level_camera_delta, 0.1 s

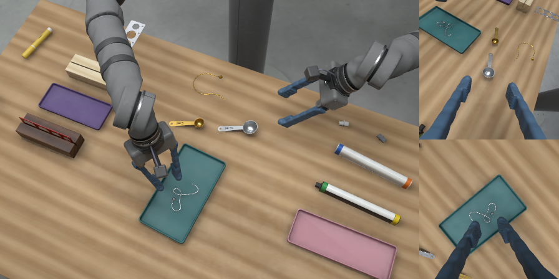R -135 989 343, 14 97 -22, -85 0 -53, 32. L 153 968 516, -64 77 4, 6 0 100, 66. Camera 1110, -3 91 41, 100 4 0

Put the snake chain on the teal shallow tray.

done
